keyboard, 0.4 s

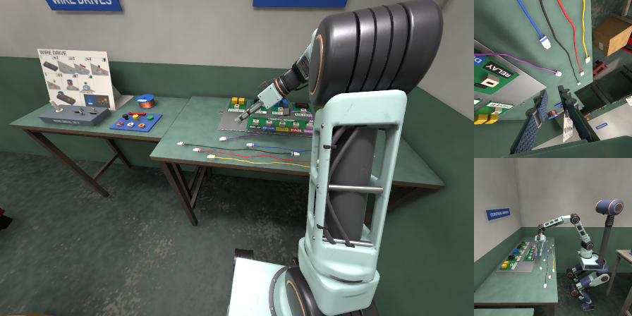R 19 360 565, -69 71 14, -38 -18 -91, 28. Base. Camera 1287, 0 73 69, 100 0 0

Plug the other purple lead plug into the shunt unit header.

> a24 f31 s8 i8 q25 j1
